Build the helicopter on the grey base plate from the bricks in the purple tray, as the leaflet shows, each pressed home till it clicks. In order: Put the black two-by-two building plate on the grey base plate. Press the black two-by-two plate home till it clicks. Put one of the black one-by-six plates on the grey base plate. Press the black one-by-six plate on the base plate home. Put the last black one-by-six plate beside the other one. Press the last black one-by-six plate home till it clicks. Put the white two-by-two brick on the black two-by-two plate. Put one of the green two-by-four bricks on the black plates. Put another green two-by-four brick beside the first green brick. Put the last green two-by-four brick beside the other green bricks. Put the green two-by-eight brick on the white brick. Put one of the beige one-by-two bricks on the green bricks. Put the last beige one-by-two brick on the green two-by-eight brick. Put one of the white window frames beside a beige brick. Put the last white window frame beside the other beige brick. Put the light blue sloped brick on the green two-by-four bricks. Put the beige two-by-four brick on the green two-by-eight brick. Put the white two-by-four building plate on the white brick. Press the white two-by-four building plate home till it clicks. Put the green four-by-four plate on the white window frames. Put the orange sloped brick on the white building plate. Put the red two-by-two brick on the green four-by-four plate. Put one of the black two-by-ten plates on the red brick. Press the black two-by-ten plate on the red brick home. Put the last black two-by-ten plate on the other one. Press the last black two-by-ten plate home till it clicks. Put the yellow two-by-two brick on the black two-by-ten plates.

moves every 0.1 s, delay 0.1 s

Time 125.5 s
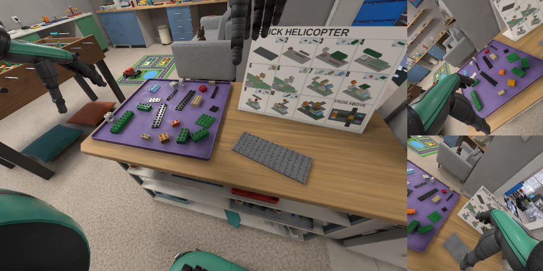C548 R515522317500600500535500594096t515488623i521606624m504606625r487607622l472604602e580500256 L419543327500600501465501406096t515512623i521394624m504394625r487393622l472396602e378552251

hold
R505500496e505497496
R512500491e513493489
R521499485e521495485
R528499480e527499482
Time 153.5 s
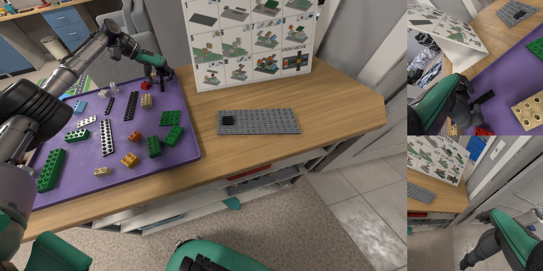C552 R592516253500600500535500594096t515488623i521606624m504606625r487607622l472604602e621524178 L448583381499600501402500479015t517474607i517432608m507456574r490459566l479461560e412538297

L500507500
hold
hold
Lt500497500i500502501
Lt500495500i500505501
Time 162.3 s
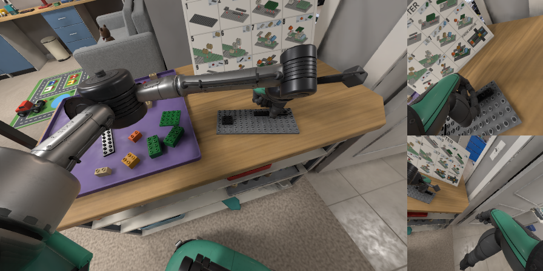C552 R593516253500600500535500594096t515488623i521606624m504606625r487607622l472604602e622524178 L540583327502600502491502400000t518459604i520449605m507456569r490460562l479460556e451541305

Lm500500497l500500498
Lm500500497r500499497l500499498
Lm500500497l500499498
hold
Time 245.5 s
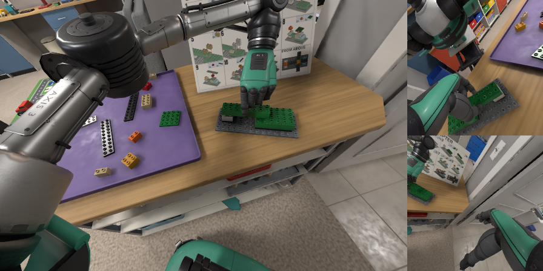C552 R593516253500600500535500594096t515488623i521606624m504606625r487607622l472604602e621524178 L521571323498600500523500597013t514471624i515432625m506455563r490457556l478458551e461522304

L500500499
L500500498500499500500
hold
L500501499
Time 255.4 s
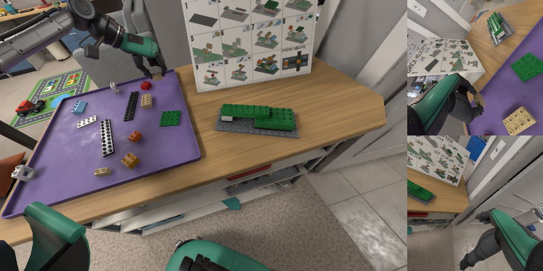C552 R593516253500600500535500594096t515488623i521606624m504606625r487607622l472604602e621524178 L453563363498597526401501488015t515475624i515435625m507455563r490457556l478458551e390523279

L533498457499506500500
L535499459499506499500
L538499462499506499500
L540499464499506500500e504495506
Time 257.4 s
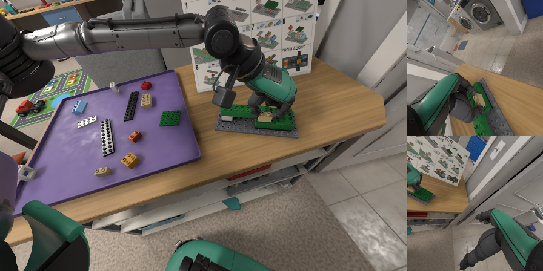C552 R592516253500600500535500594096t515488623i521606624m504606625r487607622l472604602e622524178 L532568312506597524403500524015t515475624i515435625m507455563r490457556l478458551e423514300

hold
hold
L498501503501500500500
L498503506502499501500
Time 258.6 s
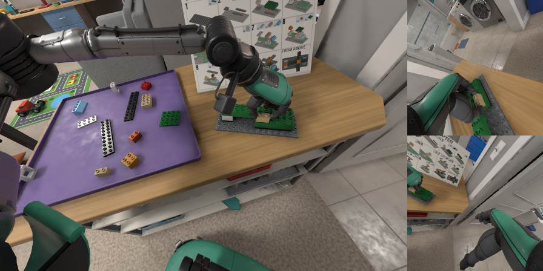C552 R593516253500600500535500594096t515488623i521606624m504606625r487607622l472604602e621524178 L532572314505596526403499522015t515475624i515435625m507455563r490457556l478458551e423515301

L500506500
L499506500
L499507500
L500508500
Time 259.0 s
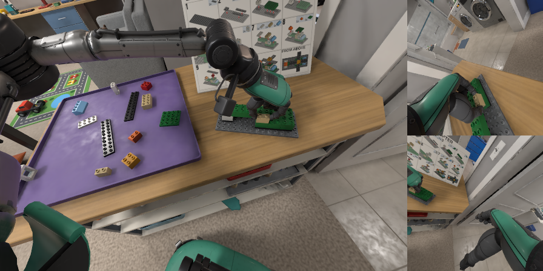C552 R593516253500600500535500594096t515488623i521606624m504606625r487607622l472604602e622524178 L532573315506596526402500522015t515475624i515435625m507455563r490457556l478458551e423516301

L500509500
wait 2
L499507500t503471490i505527489
L499505500t501490498i502510498
L500503500t500501500i500499500
L500502500
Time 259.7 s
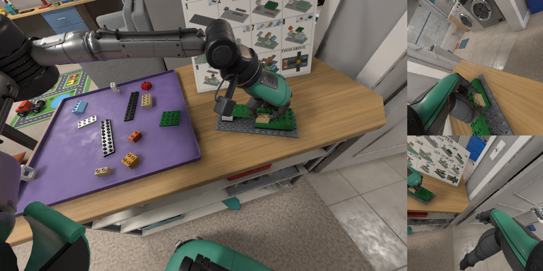C552 R593516253500600500535500594096t515488623i521606624m504606625r487607622l472604602e622524178 L532572315506596526402500522016t515476624i515435625m507455563r490457556l478458551e423516301

L499502500t500501500i500499500
L499501500500500501500i500499500
Lt500503500i500496500
Lt500504500i500496500
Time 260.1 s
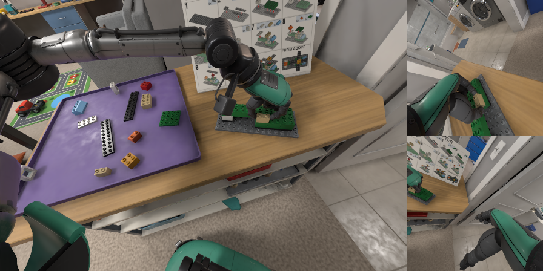C552 R593516253500600500535500594096t515488623i521606624m504606625r487607622l472604602e621524178 L532572314505596526402499522019t515478624i515433625m507455563r490457556l478458551e423516301

Lt500504499i500496500
Li500493500m500501502r500501502l500501501
L500499499t500502500i501490500m500501506r500502504l500501503
L500496499i501490501r500503505l501502506
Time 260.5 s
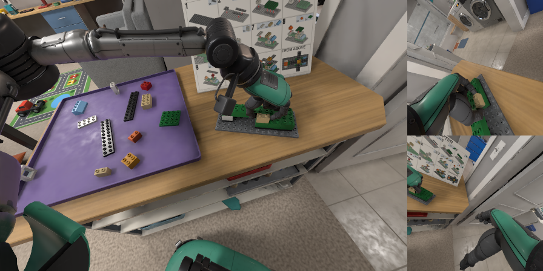C552 R593516253500600500535500594096t515488623i521606624m504606625r487607622l472604602e621524178 L531572314505596526402499522025t515482624i515429625m507456564r490458557l478458551e423516301

L500487500t500500501m500500506r500501506l501501504
L500478500i500501500m500500506
L500469500i499504500r500499504l500500502e500486497
L500464501r500500502
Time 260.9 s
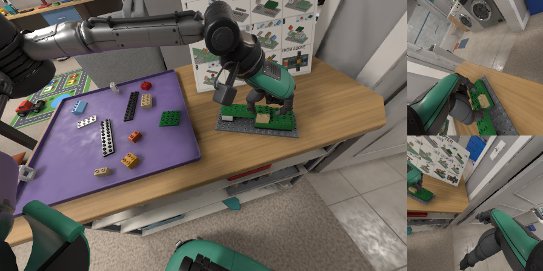C552 R593516253500600500535500594096t515488623i521606624m504606625r487607622l472604602e621524178 L531566314505596526403499522028t515482625i516422625m507456572r490459563l478460556e423514300

L500467501r500500502
L501475500m500500501l500500502
L500487499r500501501
hold
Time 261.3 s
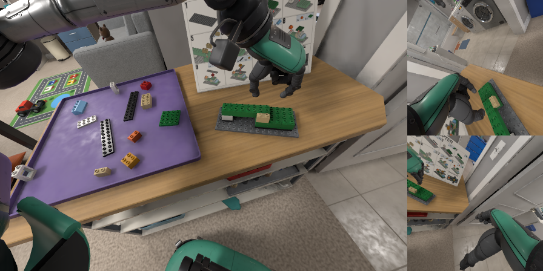C552 R593516253500600500535500594096t515488623i521606624m504606625r487607622l472604602e622524178 L532553314505596526403499522027t515482625i515425625m507456574r490459565l478460558e423509299

L500500500l501501501
hold
B501499501
B505493507
B513482519
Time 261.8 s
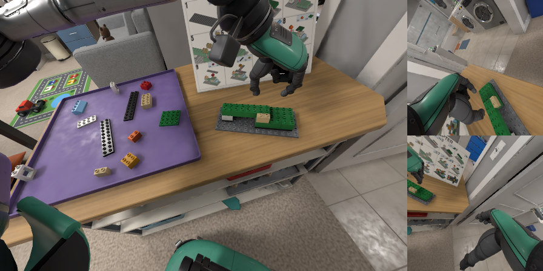C552 R593516253500600500535500594096t515488623i521606624m504606625r487607622l472604602e622524178 L532553314505596526403499522027t515482625i515425625m507456574r490460566l479461560e423509299

B522470532
B529462540
B532458544
B530460543
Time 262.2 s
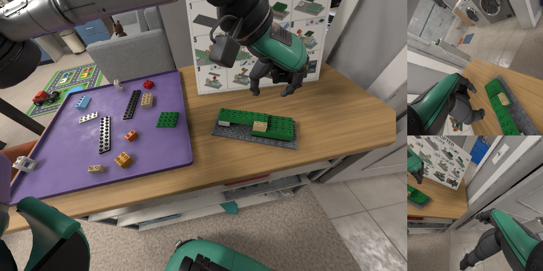C552 R593516253500600500535500594096t515488623i521606624m504606625r487607622l472604602e618524176 L531553314504596526403499522027t515482625i515425625m507456574r490460566l479461560e422509300

B525466537
B518475527
B510487514
hold
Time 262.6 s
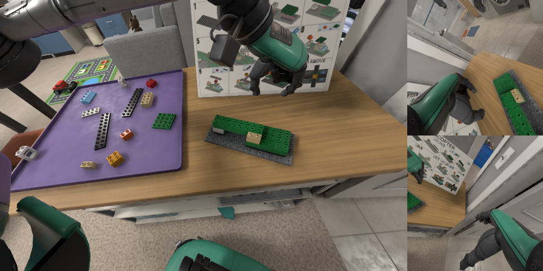C552 R592516253499600500535500594096t515488623i521606624m504606625r487607622l472604602e620524177 L531553314504597526403498522027t515482625i515425625m507456574r490460566l479461560e422509299

hold
hold
L501500500
hold
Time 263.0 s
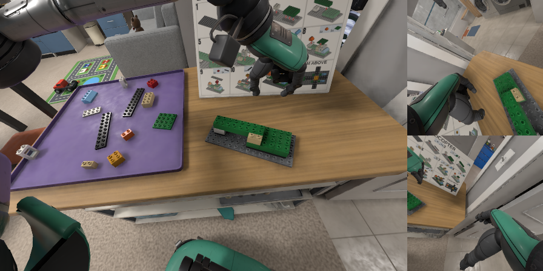C552 R593516253500600500535500594096t515488623i521606624m504606625r487607622l472604602e622524179 L532553314505596526403499522027t515482625i515425625m507456574r490460566l479461560e423509299

hold
hold
hold
hold
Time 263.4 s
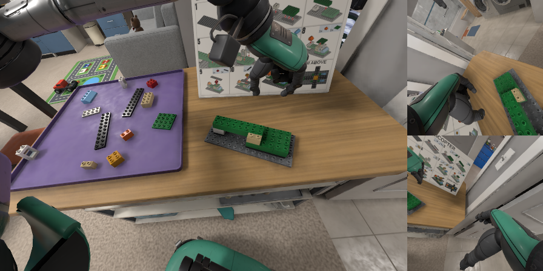C552 R593516253500600500535500594096t515488623i521606624m504606625r487607622l472604602e622524178 L532553314505596526403499522027t515482625i515425625m507456574r490460566l479461560e423509299

hold
R499495499e500497501 L500494499e500509502
R499486497501500500500e500490501 L500485498501500500500e502516503
R499477497e500484504 L499476498e504514501
R499472498e500482510 L499472498501500500500e506509498
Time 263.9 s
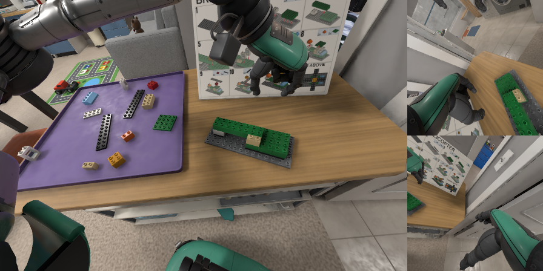C551 R593516253500600501535499594096t515488623i521606624m504606625r487607622l472604602e622525180 L532552315505596526403499522027t515482625i515425625m507456574r490460566l479461560e424515301

R499472499500500499500e499479509 L500472499e507504496
R500477501e498477500 L500478501e507500494
R500480501e497477495 L500481501e507498493
R500482501e497476492 L501482501e507498492
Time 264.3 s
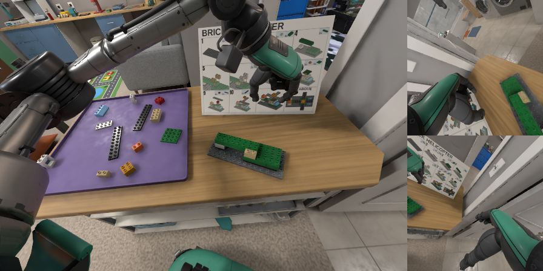C548 R595518259500600501535499593096t515488623i521606624m504606625r487607622l472604602e623530188 L534555321505596527403499523027t515482625i515425625m507456574r490460566l479461560e429531306

R501486502500500500500e496476487 L501487500e507501492
R501494502499500501500e497483488 L501496500499500500500e507508493
R501500502 L500502501e505511496
hold
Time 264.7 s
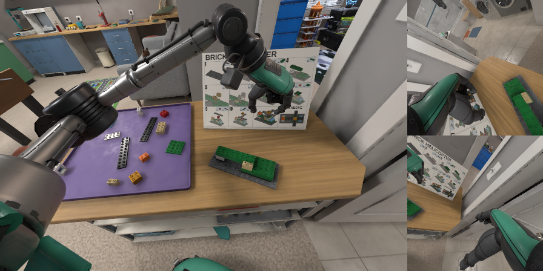C545 R597524264499600500536500593096t515488623i521606624m504606625r487607622l472604602e624533189 L537561326505596526403499523027t515482625i515425625m507456574r490460566l479461560e435543309

R500500501
hold
Li500499500
L493500498t500501500
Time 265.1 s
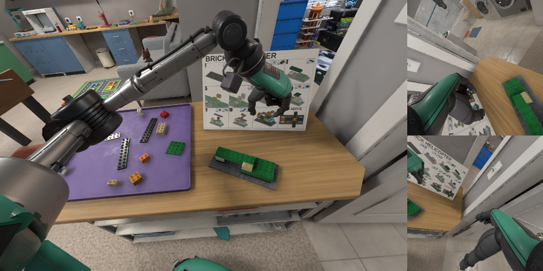C545 R597525264499600500536501593096t515488623i521606624m504606625r487607622l472604602e623533188 L537562326505597526403499523027t515482625i515425625m507456574r490460566l479461560e435545308

L484503497499500500500
L474505496498499501500i500499500
L465507494498498501500
L457510493497498501500
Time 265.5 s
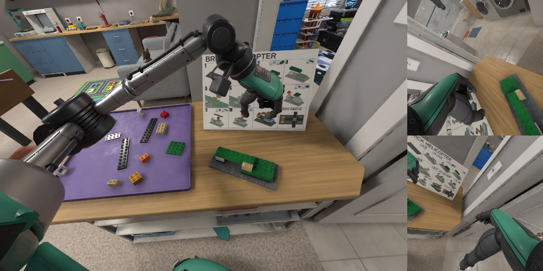C545 R597525264499600500536500593096t515488623i521606624m504606625r487607622l472604602e623533188 L529564325504597524403499522028t515483625i515424625m507456574r490460566l479461560e425547305

L451511492496498500500
L448512491496498500500
L447513491496498501500
L447513491496498501500
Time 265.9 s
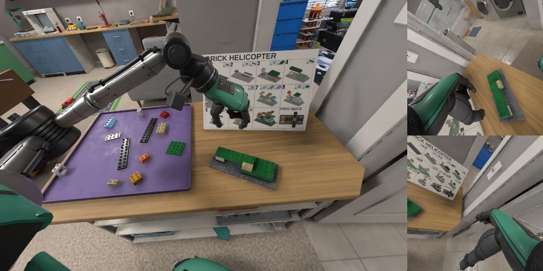C545 R597525264499600500536500593096t515488623i521606624m504606625r487607622l472604602e624533188 L511568321504598521402500520028t515483625i515423625m507456574r490460566l479461560e409548298

L447512491496498501500
L447512491496498501500
L447512491496498501500
L446512491496498501500
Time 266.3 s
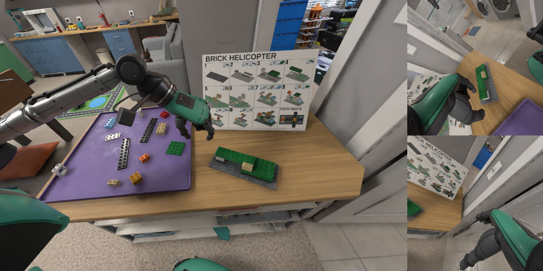C545 R597525264499600500536500593096t515488623i521606624m504606625r487607622l472604602e624533188 L488574317502599516401500517028t515483625i515423625m507456574r490460566l479461560e389541281

L447512491496498501500
L447513491496498501500e483464453
L447513492496498500500e489470456
L447512492496497500500e493474458
